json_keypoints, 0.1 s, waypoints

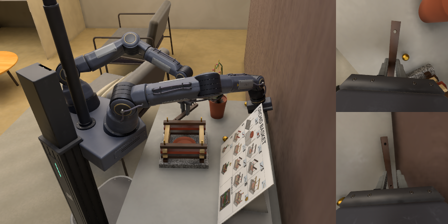R 566 -596 69, 14 -26 -96, 45 -84 30, 27. L 408 -241 69, 1 0 -100, -2 -100 0, 19. Base. Camera -518 -966 937, 59 54 -59, 64 -76 -6
{"right": {"points": [549.2, -564.6, 184.0, 555.1, -576.6, 62.5, 576.0, -615.8, 76.3]}, "left": {"points": [407.3, -240.8, 189.5, 407.6, -260.5, 69.5, 408.4, -221.6, 69.4]}, "base": [0.0, 0.0, 0.000]}

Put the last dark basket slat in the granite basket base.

{"right": {"points": [549.9, -564.2, 151.7, 556.1, -576.2, 30.3, 577.0, -615.4, 44.1]}, "left": {"points": [407.8, -240.9, 189.3, 407.6, -250.7, 69.3, 408.2, -230.7, 69.3]}, "base": [-0.3, 0.2, 0.000]}
